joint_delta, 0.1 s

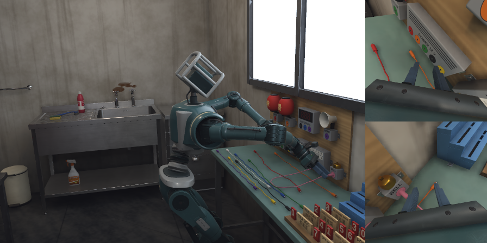R joints 97 47 -117 99 -140 80 -70, 579 -353 95, 55 -54 -64, -69 -72 1, 40. L joints 103 14 -122 89 -122 83 -51, 592 147 108, 59 47 -66, 69 -72 10, 36. Torso joints 349. Base. Camera -355 -1703 717, 18 96 -22, 98 -19 -4

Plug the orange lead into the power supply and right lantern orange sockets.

R478475506450518528535500 L474508477439520520482500 B500500500
